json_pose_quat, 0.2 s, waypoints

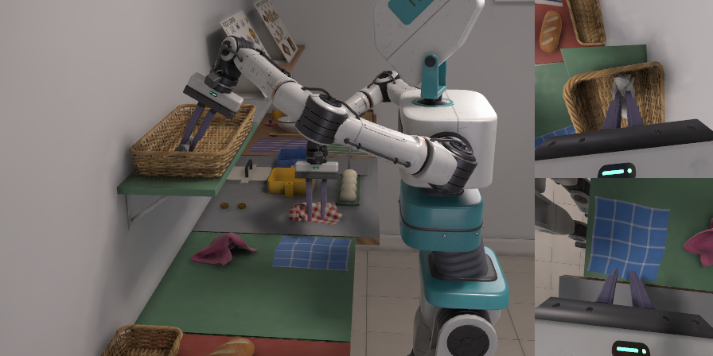R 376 -301 85, 0 18 -98, 100 -2 -1, 28. L 648 145 434, 50 1 -87, 87 1 50, 11. Base. Camera 223 1676 892, 14 -93 -33, -99 -14 -2
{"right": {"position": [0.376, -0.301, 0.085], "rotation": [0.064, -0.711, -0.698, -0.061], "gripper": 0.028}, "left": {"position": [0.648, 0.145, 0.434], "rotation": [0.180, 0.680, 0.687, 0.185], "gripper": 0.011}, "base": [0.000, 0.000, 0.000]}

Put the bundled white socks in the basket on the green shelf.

{"right": {"position": [0.376, -0.301, 0.086]}, "left": {"position": [0.625, 0.145, 0.414], "rotation": [0.160, 0.685, 0.692, 0.163], "gripper": 0.038}}
